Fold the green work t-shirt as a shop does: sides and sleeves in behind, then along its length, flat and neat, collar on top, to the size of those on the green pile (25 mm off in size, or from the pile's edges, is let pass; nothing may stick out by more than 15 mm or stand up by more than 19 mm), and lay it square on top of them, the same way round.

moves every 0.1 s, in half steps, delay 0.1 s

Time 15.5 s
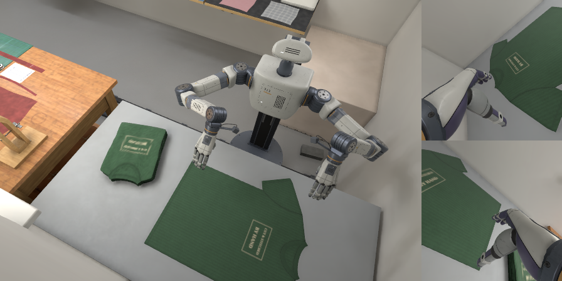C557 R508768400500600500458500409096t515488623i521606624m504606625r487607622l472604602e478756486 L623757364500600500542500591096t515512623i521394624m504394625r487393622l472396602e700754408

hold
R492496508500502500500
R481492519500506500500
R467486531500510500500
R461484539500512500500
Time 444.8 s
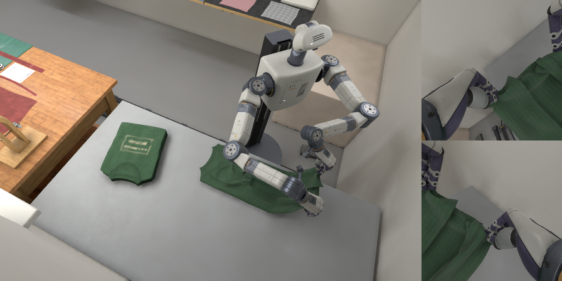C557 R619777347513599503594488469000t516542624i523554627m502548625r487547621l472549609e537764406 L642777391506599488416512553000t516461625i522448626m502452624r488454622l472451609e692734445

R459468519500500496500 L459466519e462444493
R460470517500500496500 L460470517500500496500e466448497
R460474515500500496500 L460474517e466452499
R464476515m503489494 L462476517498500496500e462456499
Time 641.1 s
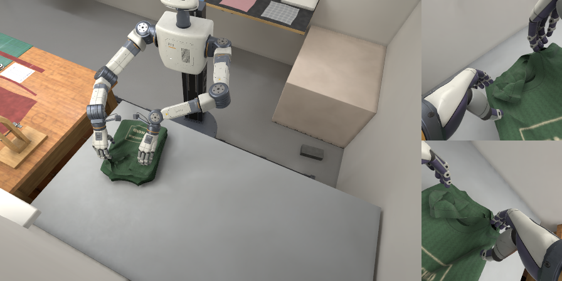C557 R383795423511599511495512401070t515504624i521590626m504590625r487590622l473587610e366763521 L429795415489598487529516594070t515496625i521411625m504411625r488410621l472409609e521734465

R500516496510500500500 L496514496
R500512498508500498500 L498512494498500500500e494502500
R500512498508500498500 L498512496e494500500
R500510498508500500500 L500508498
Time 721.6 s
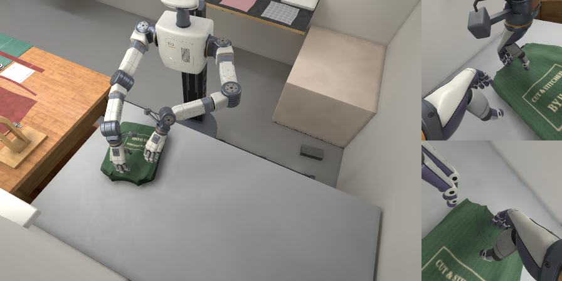C557 R408796409516596524497525403072t515504624i521590626m504592625r487589622l473590609e392751503 L441783415492600505550500586070t515496624i520411625m504410625r488411622l472409609e534732466

R466476515486498502500 L494498498498498500500
R461476519482498505500 L488496496496494500500
R457470523480498505500 L482494497494492502500
R455468525478498505500 L480492497492490502500
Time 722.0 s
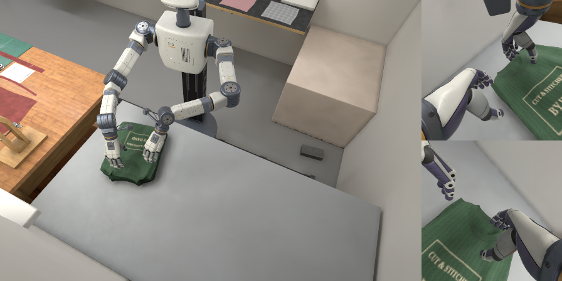C557 R400791412513598512497513401071t515504624i521590626m504590625r487590622l473590609e379758510 L439782414492600502547502588070t515496624i520411625m504410625r488411622l472409609e532731465

R453466525478498505500 L478490495490488502500
R451468525478498505500 L476490493490488502500
R453470523480498505500 L476492493490488502500
R457472521480498505500 L478492493492488502500
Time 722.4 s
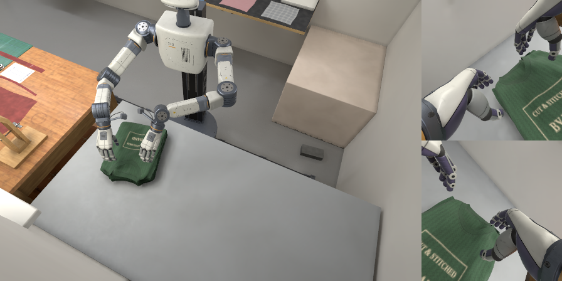C557 R390784417509600497499497400071t515504624i521590626m504590625r487590622l473590609e368762519 L434780413490599495540509591070t515496624i520411625m504410625r488411622l472409609e528731465

R463474519482498505500 L480492495492490502500
R468480517486498504500e465500531 L486492494492492502500
R480486509492498502500e479496519 L490496498
hold
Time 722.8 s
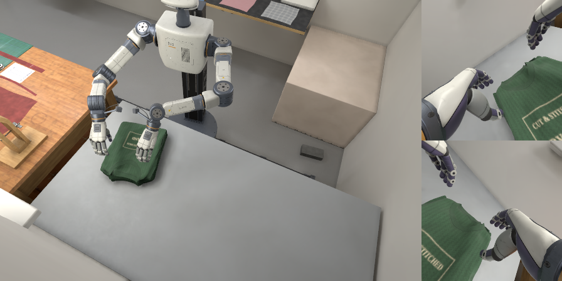C557 R383780420506599487500487401071t515504624i521590626m504590625r487590622l473590609e361763526 L431779411489599489534514593070t515496624i520411625m504410625r488411622l472409609e524730465

R500500500
hold
hold
R503500520502500500500 L505500520504500498500
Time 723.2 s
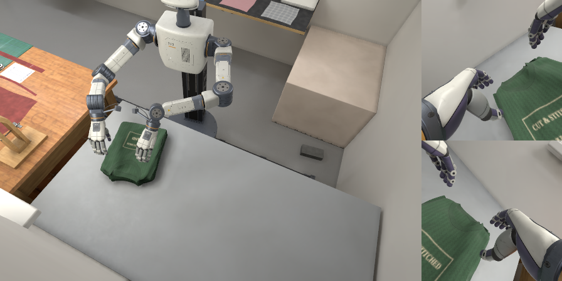C557 R383780420506599487500487401071t515504624i521590626m504590625r487590622l473590609e361763526 L431779411489599489534514593070t515496624i520411625m504410625r488411622l472409609e524730465

R505500540506500498500 L509502540506498498500
R506502558510500498500 L512502558508498498500e522488501
R508500566510500498500 L512502566510500498500
R508502570512500498500 L514504568512500498500
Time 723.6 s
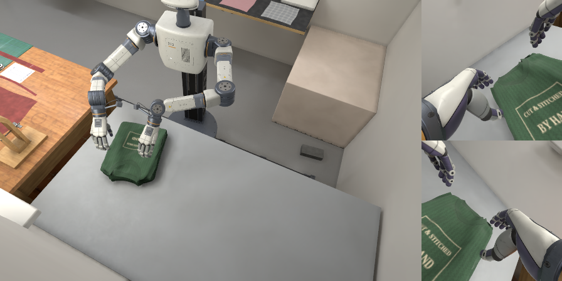C557 R385780430507599492500492400071t515504624i521590626m504590625r487590622l473590609e357765531 L433780422491599494534509594070t515496624i520411625m504410625r488411622l472409609e528729465

R508502570512500498500 L514504568512500498500
R508502560510500498500 L512504560512500498500
R507502550510500498500 L509502550510500498500
R503500530 L507502530
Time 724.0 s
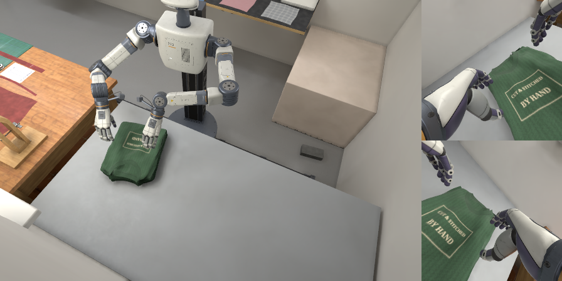C557 R386780443509600498500498400071t515504624i521590626m504590625r487590622l473590609e352766538 L436780434492600502534501594070t515496624i520411625m504410625r488411622l472409609e531729466

hold
R500502500
hold
hold
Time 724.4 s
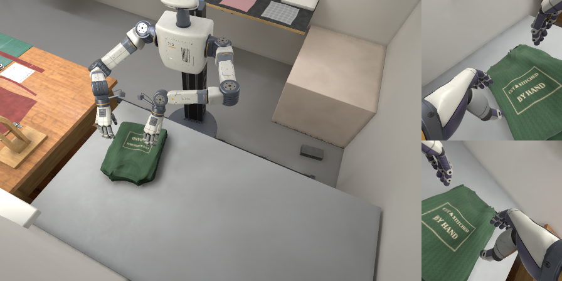C557 R387780445509600500500500400071t515504624i521590626m504590625r487590622l473590609e352766539 L436780436492600503534500594070t515496624i520411625m504410625r488411622l472409609e532729466

R503500520502500500500 L503500520504500500500e500494500
R507502540506500500500 L505500540506500500500e508490502
R510502558508500500500e481498529 L510502556508500500500
R512504566510500500500 L512504566510502498500
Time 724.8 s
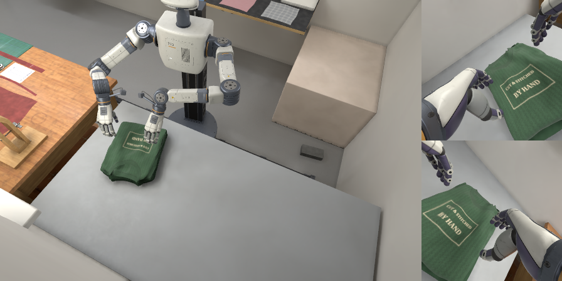C557 R388781452509600503500503400071t515504624i521590626m504590625r487590622l473590609e350767542 L437781443492600506534497594070t515496624i520411625m504410625r488411622l472409609e533728466

R512502568510500498500 L512500568512502498500
R512508568512500498500 L510504568512500498500
R510502560510500498500 L510504560510500498500
R509502550508500500500 L507504550508500498500
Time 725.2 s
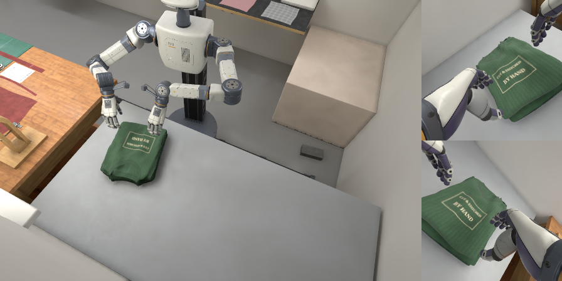C557 R390781465510599510500510400071t515504624i521590626m504590625r487590622l473590609e346766549 L439781457494599513534490593070t515496624i520411625m504410625r488411622l472409609e535728466

R505500528506500500500 L505502528
R502500510 L502500512
hold
L500500498
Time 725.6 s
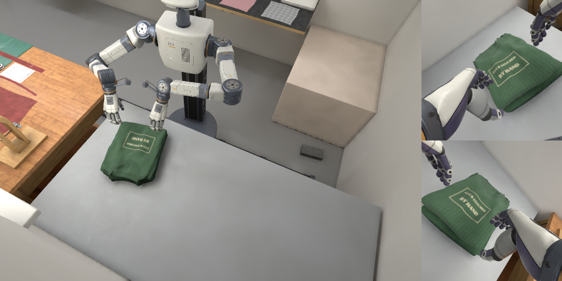C557 R391781469510599512499512401071t515504624i521590626m504590625r487590622l473590609e345766551 L440781461494599515534488593070t515496624i520411625m504410625r488410622l472409609e535728466

hold
hold
R490496506498498500500t500494500i500506500m500506500r500506500l499507497 L512496504500502500500t500505500i501495500m500495500r500495500l500495498
R476492511t500484499i500513500m500517500r500514500l500510495 L526494505498502502500t500517499i500487500m500483500r500483500l500487494
